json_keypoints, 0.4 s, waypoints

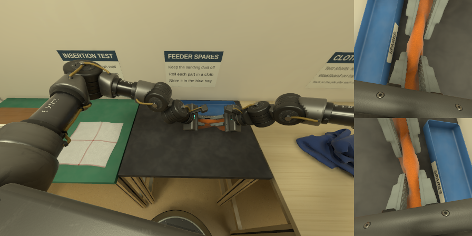R 570 -71 89, 28 68 -68, 85 15 50, 19. L 560 -15 89, 49 -54 -68, -85 -15 -50, 19. Camera 127 16 573, 66 14 -74, 21 -98 0
{"right": {"points": [536.1, -152.2, 170.8, 553.1, -74.0, 79.3, 586.1, -68.2, 98.6]}, "left": {"points": [500.7, 49.5, 171.0, 543.4, -17.9, 79.3, 576.3, -12.2, 98.7]}}

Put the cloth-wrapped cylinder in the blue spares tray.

{"right": {"points": [704.5, -135.8, 168.5, 723.5, -56.3, 79.1, 750.9, -50.7, 95.9]}, "left": {"points": [663.9, 65.7, 169.2, 712.8, 0.5, 79.7, 739.8, 6.0, 96.3]}}
